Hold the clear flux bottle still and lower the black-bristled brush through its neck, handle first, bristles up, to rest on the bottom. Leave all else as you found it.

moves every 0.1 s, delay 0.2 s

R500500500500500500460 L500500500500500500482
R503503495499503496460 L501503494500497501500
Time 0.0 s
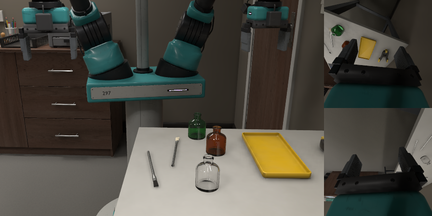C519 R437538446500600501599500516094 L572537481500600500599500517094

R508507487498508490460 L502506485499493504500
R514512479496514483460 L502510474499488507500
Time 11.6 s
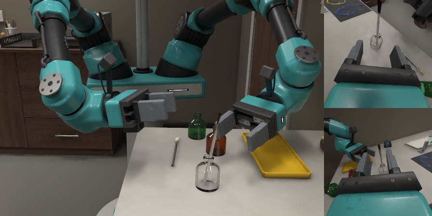C519 R507552401593484466465500406040 L539567404427531439436500577069

hold
hold
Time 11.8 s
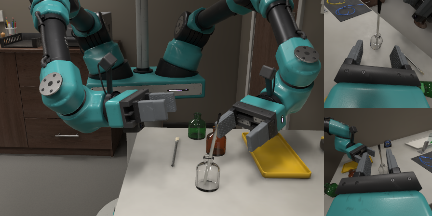C519 R507552401593484466465500406040 L539568404427531440436500577069

hold
hold
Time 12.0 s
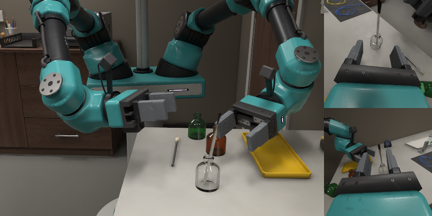C519 R507552401593484466465500406040 L539567404427531439436500577069

done
